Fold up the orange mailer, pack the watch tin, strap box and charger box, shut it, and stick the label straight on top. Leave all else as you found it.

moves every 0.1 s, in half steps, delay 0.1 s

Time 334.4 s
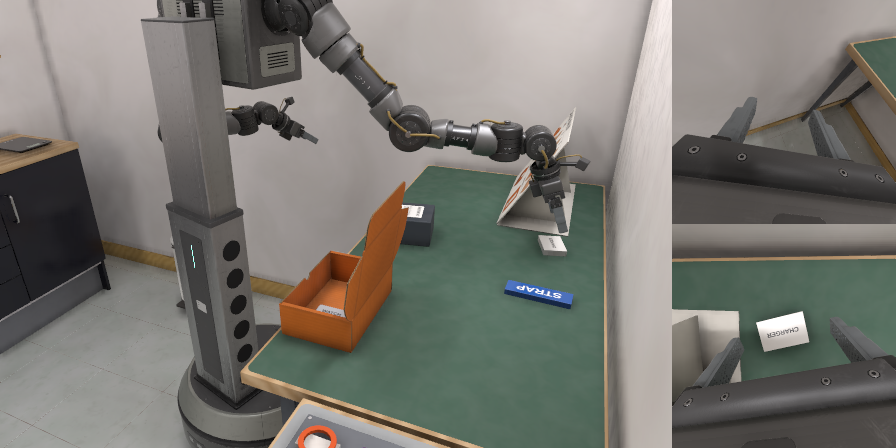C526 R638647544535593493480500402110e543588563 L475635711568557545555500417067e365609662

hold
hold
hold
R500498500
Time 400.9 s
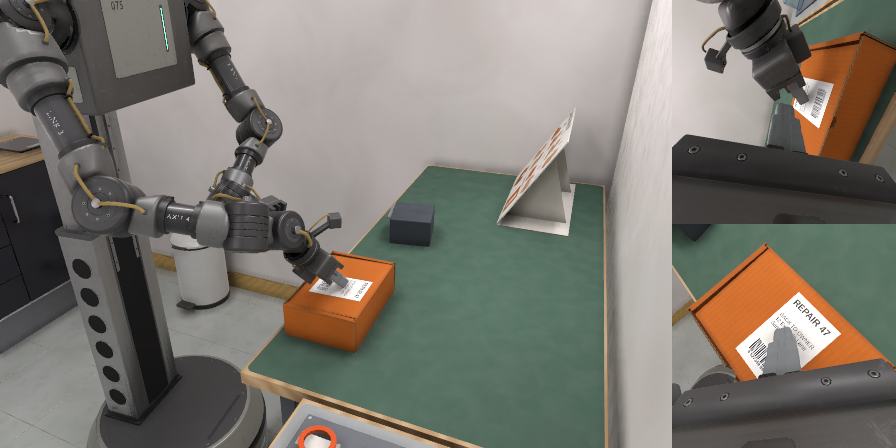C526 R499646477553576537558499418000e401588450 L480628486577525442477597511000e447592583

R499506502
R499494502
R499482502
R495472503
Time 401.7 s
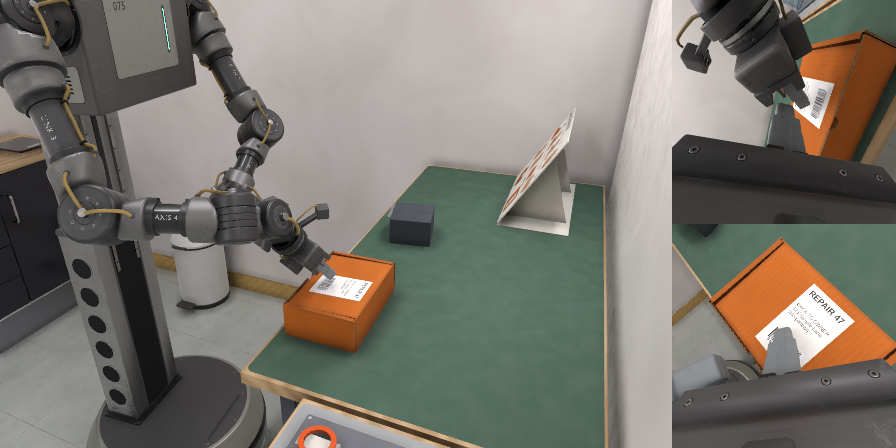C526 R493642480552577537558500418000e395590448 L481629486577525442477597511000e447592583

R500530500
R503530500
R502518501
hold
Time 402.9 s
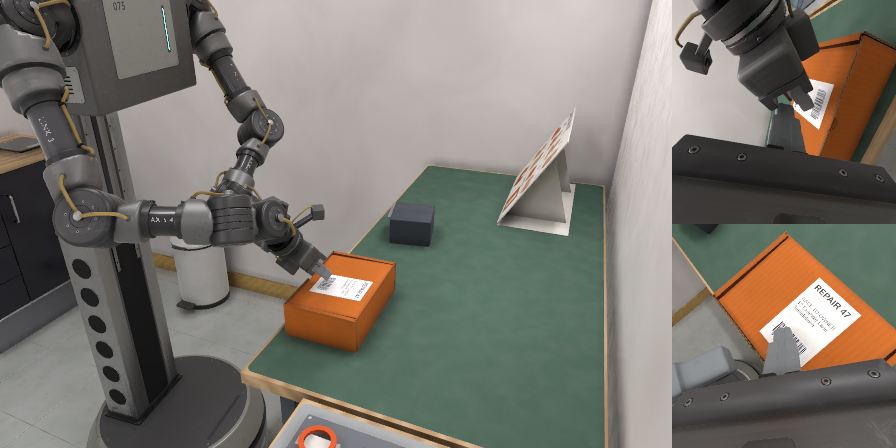C526 R491643481552577537558500418000e392592448 L481629486577525442477597511000e447592583

hold
R500500500
R500494500500500500510
R497458500500504497509
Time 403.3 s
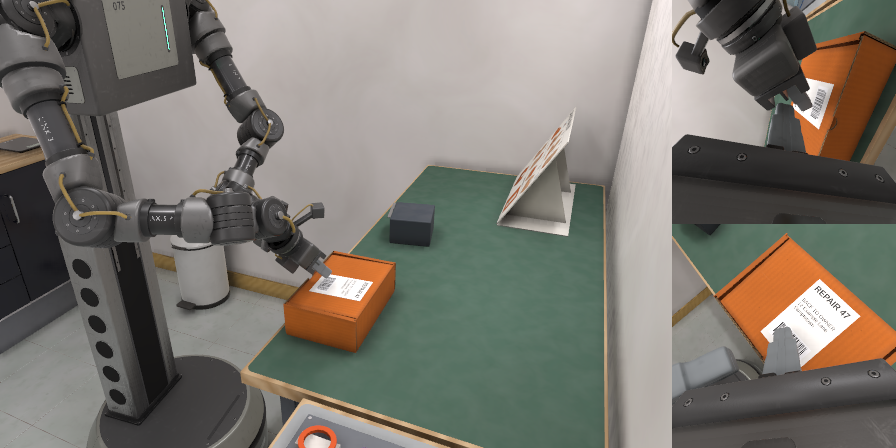C526 R491642481552577537558500419000e393591448 L481629486577525442477597511000e447592583

R493422496498512493540 L499500507498498506527
R477410483496532483500e437526496 L504504545489490538500
R459416471496554471540 L510508587476480571540
R446416462500566469540 L516504616465468584530
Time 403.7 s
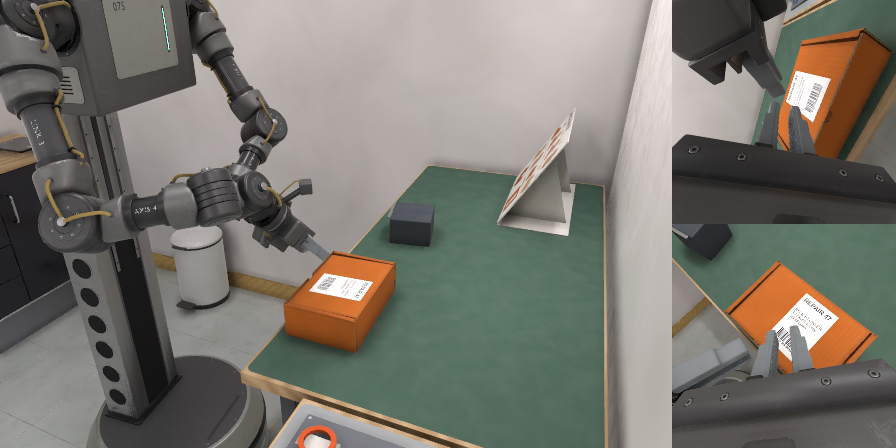C526 R489629480560574530549496413016e387593446 L481629489576532443466594507013e449593587

R442416461508566475529 L518502626461460580530e504520640
R444424460514560480500 L516506629457452571500e476524635
R452436464516548485500 L513510629454446563504e453526628
R471462478511528491500 L506514629451444551500e439522621
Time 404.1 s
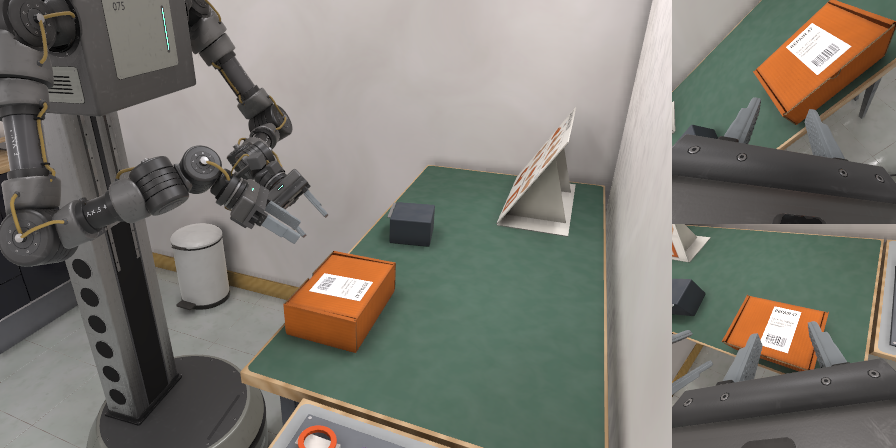C526 R476611471580560498500496400060e365602452 L484630518564559451423552463060e450597616

R489486491 L499516628451444539500e435514616
L488520621448448530500
R501500498500502500500 L483522609452454522500
L486514569468472512500
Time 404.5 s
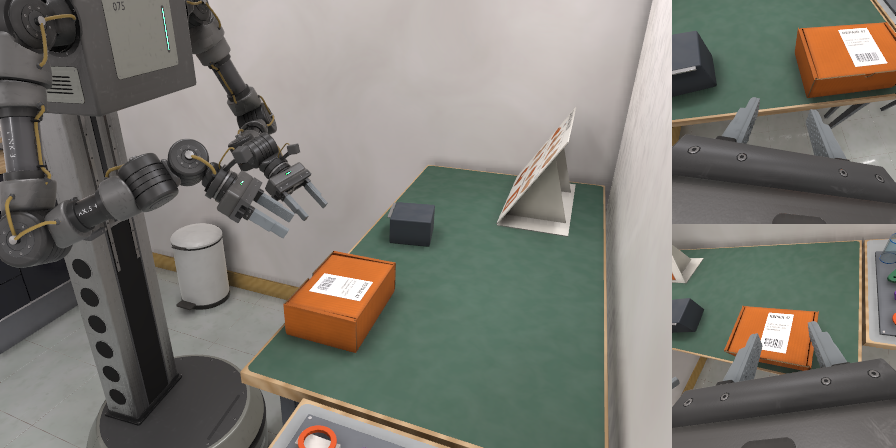C526 R474607469582557493492500400060e360603455 L483634544565560453437509423060e437600640

L495504525
hold
hold
hold
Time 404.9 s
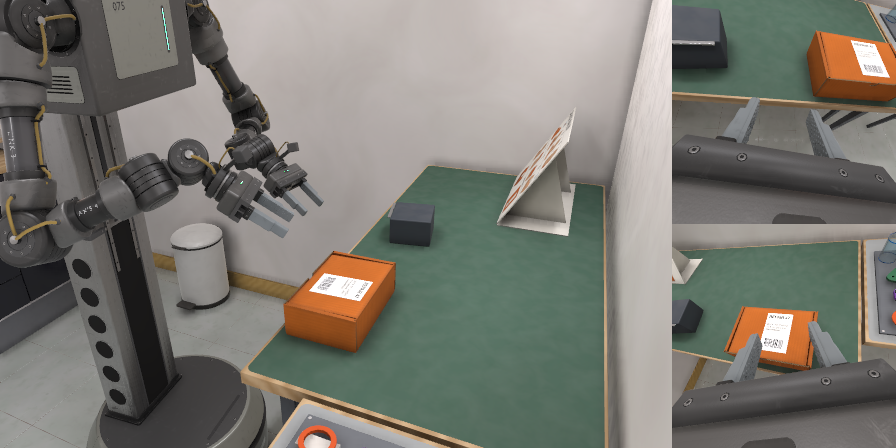C526 R474607469581558493491500400060e360604456 L482635550567557453443500418060e431600648

hold
hold
hold
hold
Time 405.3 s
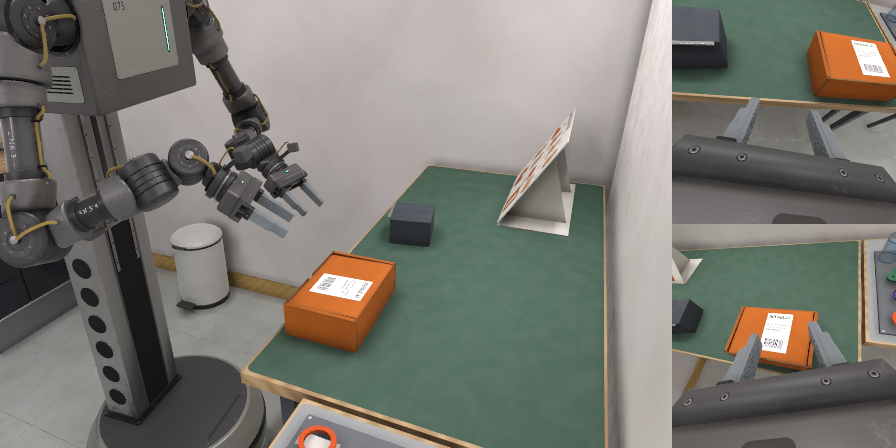C526 R474607469582557493491500400060e360604456 L482635550567557453443500418060e431600648

hold
hold
hold
hold
hold
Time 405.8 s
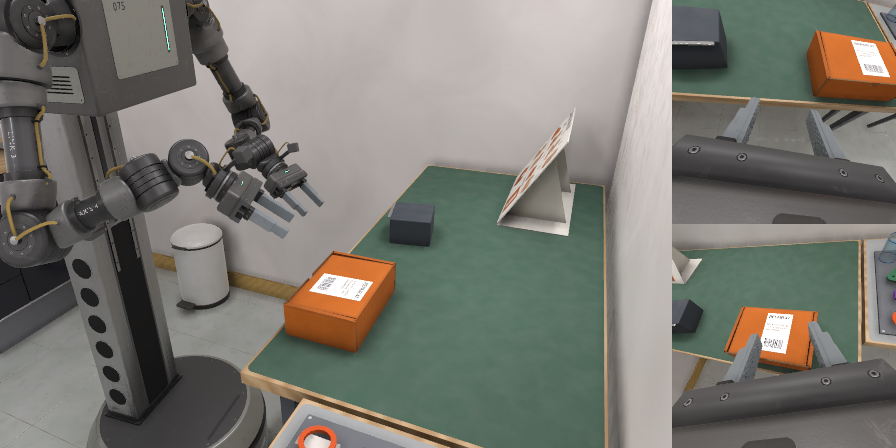C526 R474608469581558493491500400060e360604456 L482635550567557453443500418060e431600648

hold
hold
hold
hold
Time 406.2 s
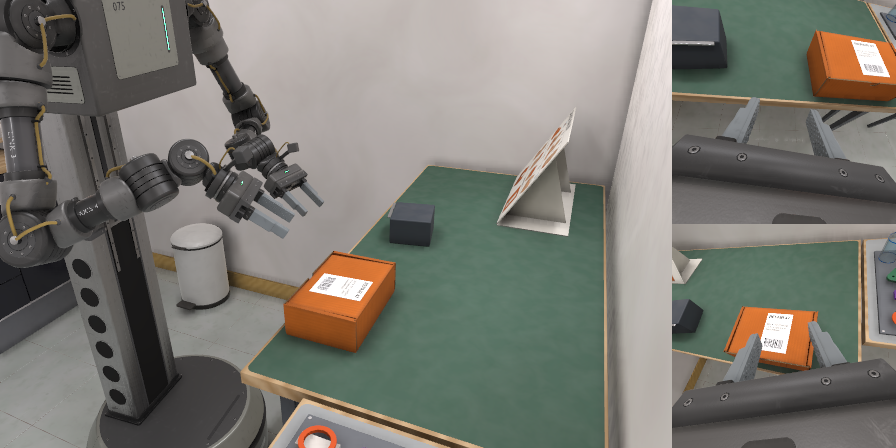C526 R474607469581558493491500400060e360604456 L482635550567557453443500418060e431600648

done
